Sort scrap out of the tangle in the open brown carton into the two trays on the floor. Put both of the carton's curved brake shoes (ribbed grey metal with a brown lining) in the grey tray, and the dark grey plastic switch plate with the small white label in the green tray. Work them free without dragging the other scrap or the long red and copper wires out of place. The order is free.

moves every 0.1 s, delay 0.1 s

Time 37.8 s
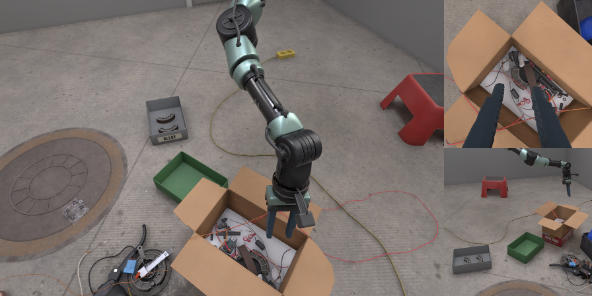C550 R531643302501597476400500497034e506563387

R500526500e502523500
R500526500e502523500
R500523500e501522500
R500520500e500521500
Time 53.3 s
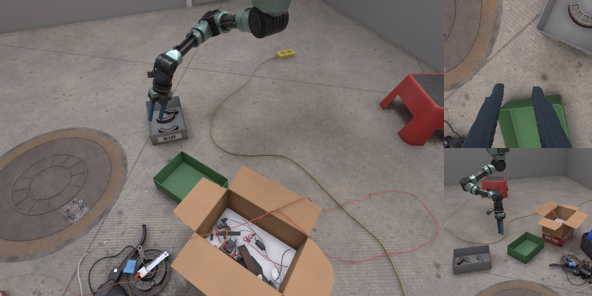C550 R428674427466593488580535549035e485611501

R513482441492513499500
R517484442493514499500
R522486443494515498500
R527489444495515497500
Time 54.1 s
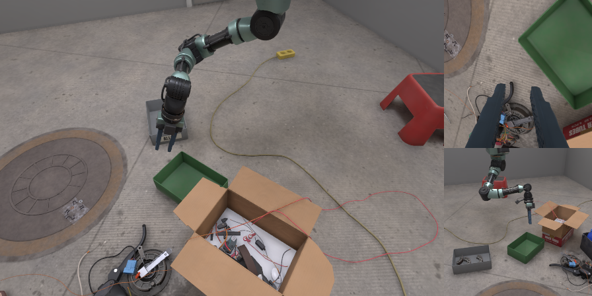C550 R448664381468594490594533507031e468618465

R545502456500515494500e493487442
R546501456501515494500e492473443
R546501456501515494500e498472441
R547502456500515493500e508481442
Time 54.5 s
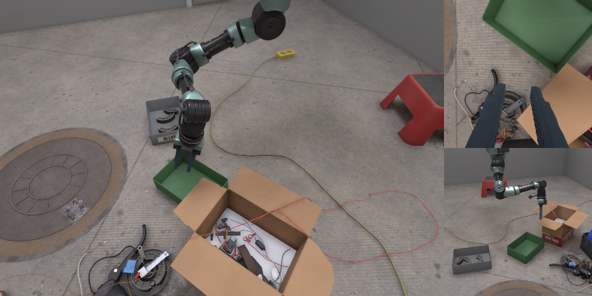C550 R467664361475597498596525486031e465613438

R547501456500515493500e519493445
R546500456501514494500e527499447
R547502456501514494500e531498450
R547502456500514493500
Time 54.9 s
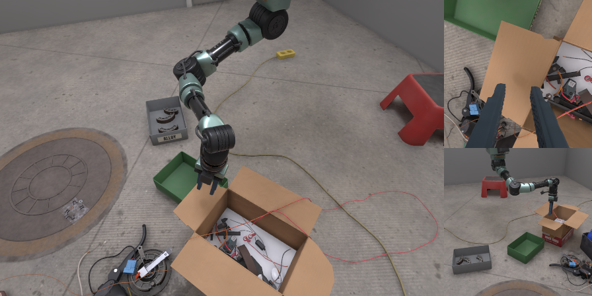C550 R488664342484599505592517465031e472608413

R546501456500514493500
R547502455500514494500
R544507457500512496500
R530525468500505501500
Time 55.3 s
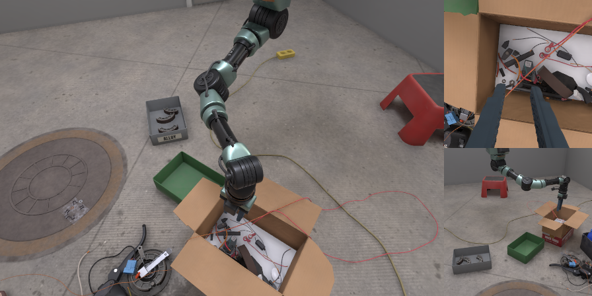C550 R508666322495600508584509446031e490606392

R514543482500497506500
R501551496499492508500
R493550506499492507500
R491547511499495505500
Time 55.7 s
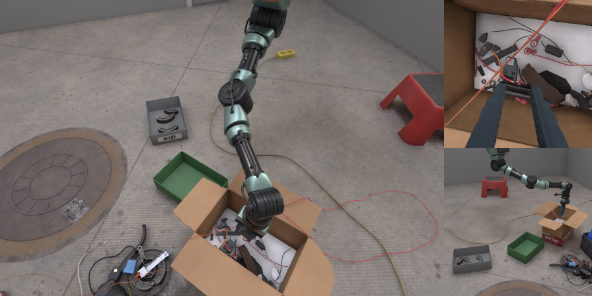C550 R514684317487599509585516449031e507608384

R492542513499497502500
R493535512
R495527509
R497514504
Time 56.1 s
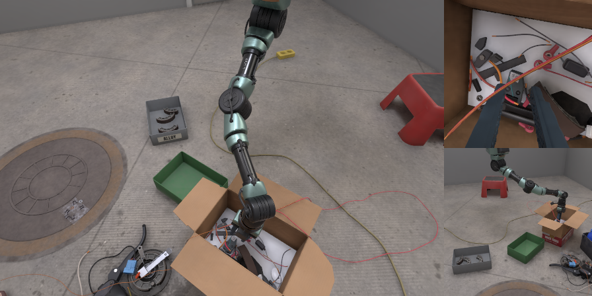C550 R511701322484598508586518452031e507617388

R499504501
hold
R500500500
R500501501
R500508503501499500500
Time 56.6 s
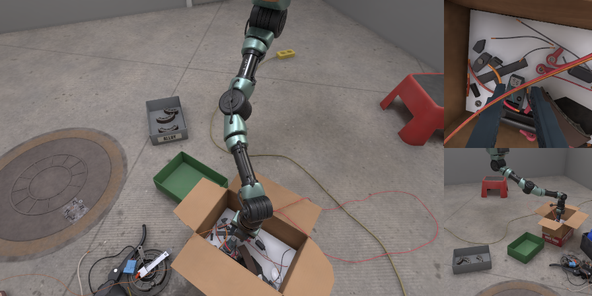C550 R510703323484598508586518452031e507619389

R499515505502498500500
R500517505
R500514503
R500512502500499500500
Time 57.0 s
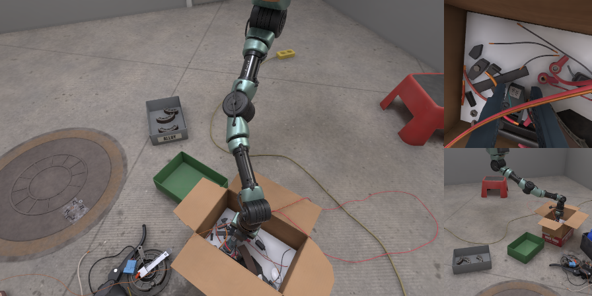C550 R510709325484598509587519454031e510620389

R500510500
R500506500
R500502500500500500487
hold
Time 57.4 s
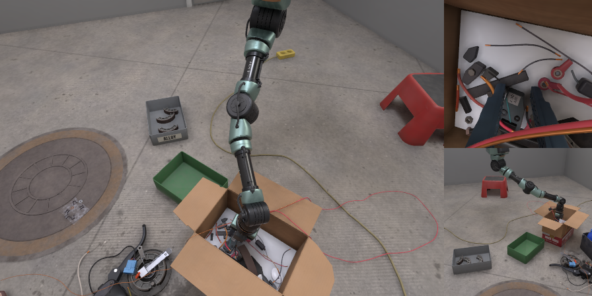C550 R510713325484598509587519455031e513621388

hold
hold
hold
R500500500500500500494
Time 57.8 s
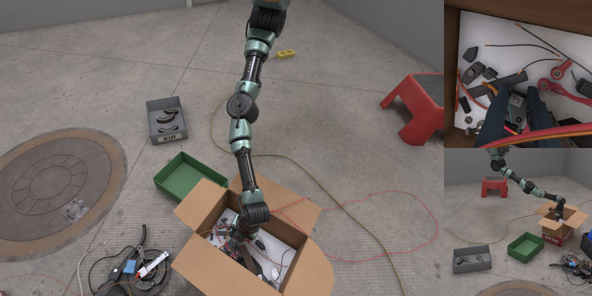C550 R510713325484598509587519455022e513621388

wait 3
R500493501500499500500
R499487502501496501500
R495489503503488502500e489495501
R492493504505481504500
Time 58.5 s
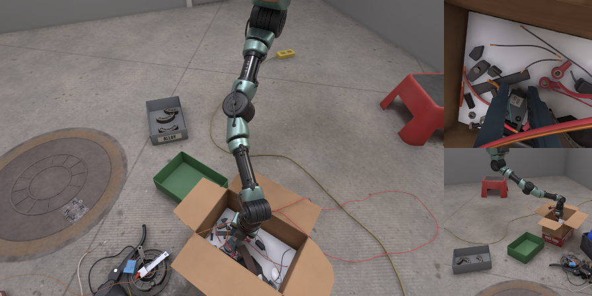C550 R510709325482598509589520460023e510621389

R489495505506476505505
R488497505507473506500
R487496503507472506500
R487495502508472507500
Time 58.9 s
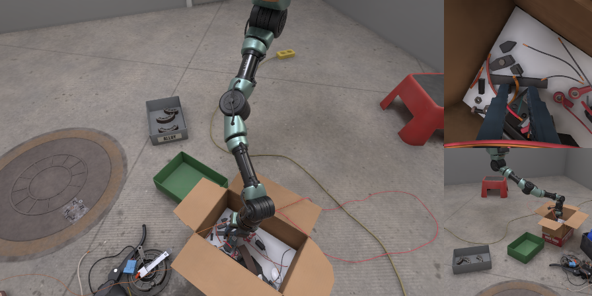C550 R505707327471595510596529497023e507620390

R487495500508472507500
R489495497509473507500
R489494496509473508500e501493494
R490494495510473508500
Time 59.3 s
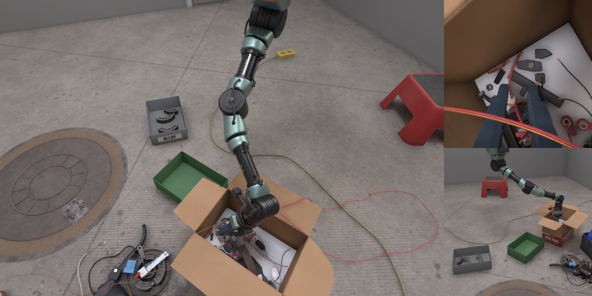C550 R500705327458590507584536541019e506619389

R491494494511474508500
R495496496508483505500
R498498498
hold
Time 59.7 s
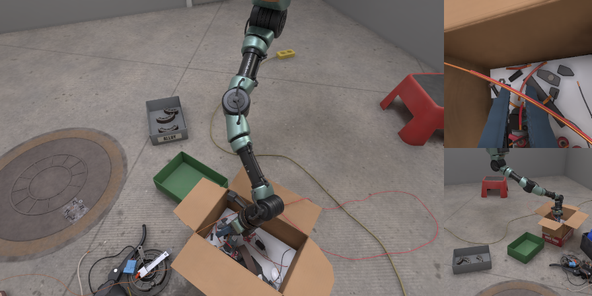C550 R496703325448585504564536568018e508616387

R500500500500500500500
R500500500500500500496
R501501499500500497500
R502502497500499493500
R503502496500498488500
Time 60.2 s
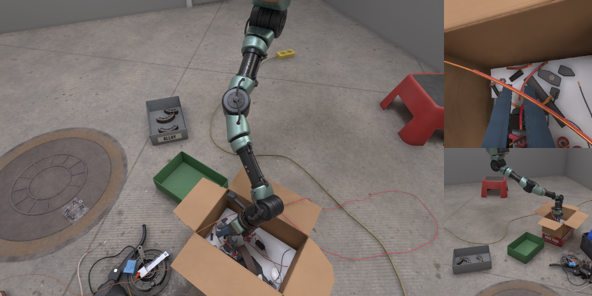C550 R497703325449586504564535568014e507616387

R504503494500498485500
R505503493500497484500
R505503493500497484500
R504502494500498486500
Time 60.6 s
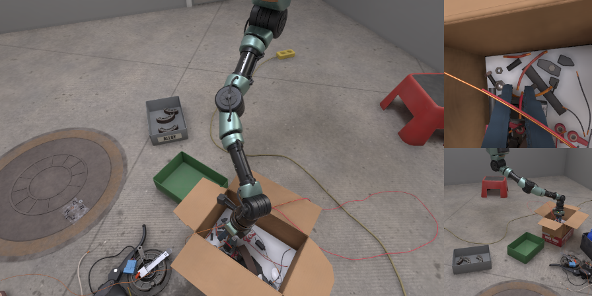C550 R498704322468595502567521571014e503616389

R504502496500499489500
R502501497499499493500
hold
hold
